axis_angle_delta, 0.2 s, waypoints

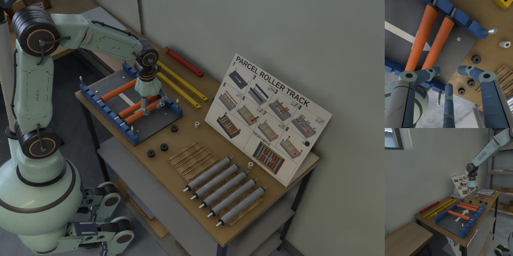R 365 38 110, 0 2 -100, 27 -96 -2, 40, tips 0 -28 146, 24 15 147, -24 14 147. Base. Camera 83 -930 1108, 28 60 -75, 90 -43 0

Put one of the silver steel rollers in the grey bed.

position: 1.9 -6.1 -0.2; rotation: -0.76 -0.26 -0.59 0.9; gripper: 4.0; thumb: 0.0 0.0 0.0; index: 0.0 0.0 0.0; middle: 0.0 0.0 0.0
base: 0.0 0.0 0.0
